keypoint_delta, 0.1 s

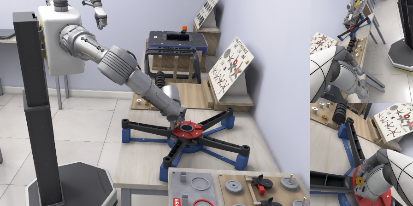R 119 748 1223, 0 100 0, 48 0 88, 20, tips 16 33 134, 26 68 135, 7 69 135, -11 46 60. L -360 528 2119, 0 100 0, -54 0 84, 4, tips 17 -36 122, 19 -66 124, 7 -47 80, -11 -43 71. Base. Camera 1620, 2 46 89, 100 -4 0

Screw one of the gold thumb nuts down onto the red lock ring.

R500489501499499497503500505t500499500i500501500m500501500r500500500 L500500500502500496497500504t500500500i500500500m500500500r500500500 B500500500
